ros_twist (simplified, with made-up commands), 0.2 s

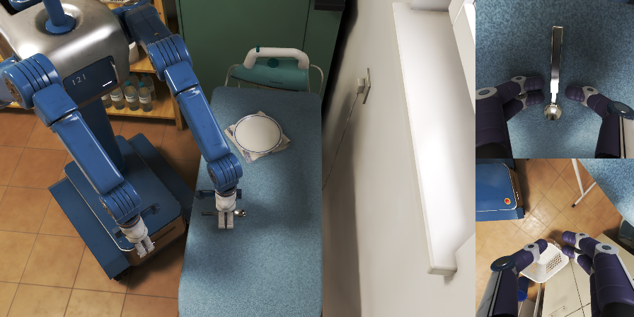R 616 -154 932, 0 0 -100, 100 0 0, 20, tips 0 -19 145, 12 18 146, -12 18 147. L 673 97 879, 0 0 -100, -76 65 0, 26, tips 0 22 129, 12 -21 131, -12 -21 131. Camera 1171 -270 2063, -44 36 -82, 64 77 0

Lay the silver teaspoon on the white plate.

right_twist: {linear: {x: 0.000, y: 0.000, z: 0.000}, angular: {x: 0.00, y: 0.00, z: 0.00}}
right_gripper: {position: 0.021}
right_thumb: {thumb_x: 0.000, thumb_y: 0.000, thumb_z: 0.000}
right_index: {index_x: 0.000, index_y: 0.000, index_z: 0.000}
right_middle: {middle_x: 0.000, middle_y: 0.000, middle_z: 0.000}
left_twist: {linear: {x: 0.000, y: 0.000, z: 0.000}, angular: {x: 0.00, y: 0.00, z: 0.00}}
left_gripper: {position: 0.016}
left_thumb: {thumb_x: 0.000, thumb_y: -0.022, thumb_z: -0.002}
left_index: {index_x: 0.000, index_y: 0.026, index_z: -0.003}
left_middle: {middle_x: 0.000, middle_y: 0.027, middle_z: -0.001}
